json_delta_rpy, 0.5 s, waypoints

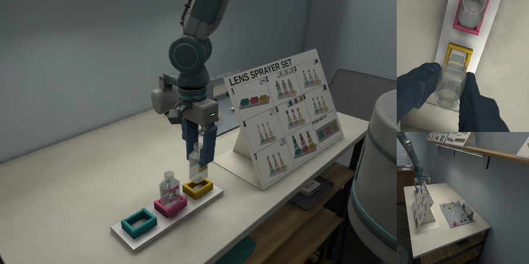R 472 248 110, -2 -1 -100, 100 -4 -2, 29. Base. Camera 3 714 532, 61 -63 -48, -72 -70 -1

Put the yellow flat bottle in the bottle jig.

{"arm": {"position": {"x": -1.0, "y": 2.3, "z": -36.0}, "rotation": {"roll": 0.1, "pitch": 0.5, "yaw": -0.3}, "grip": 0.20}, "base": {"forward": 0.2, "left": 0.0, "turn_left": 0.0}}
